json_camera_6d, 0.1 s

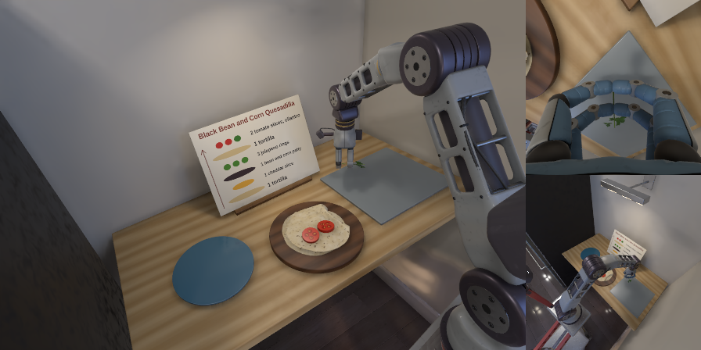R 280 -33 1048, 14 81 57, 22 -58 78, 0, tips 18 -7 130, 18 6 130, -18 7 130, -18 -6 130. Camera 698, -14 -81 -57
{"arm": {"position": [0.280, -0.033, 1.048], "rotation": [-0.965, -0.016, 0.261, 0.220, -0.585, 0.781], "gripper": 0.000, "thumb": [0.018, -0.007, 0.130], "index": [0.018, 0.006, 0.130], "middle": [-0.018, 0.007, 0.130], "ring": [-0.018, -0.006, 0.130]}}

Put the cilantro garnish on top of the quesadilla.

{"arm": {"position": [0.241, -0.009, 1.021], "rotation": [-0.912, -0.117, 0.392, 0.385, -0.573, 0.724], "gripper": 0.000, "thumb": [0.018, -0.006, 0.129], "index": [0.018, 0.003, 0.128], "middle": [-0.018, 0.005, 0.129], "ring": [-0.018, -0.004, 0.129]}}
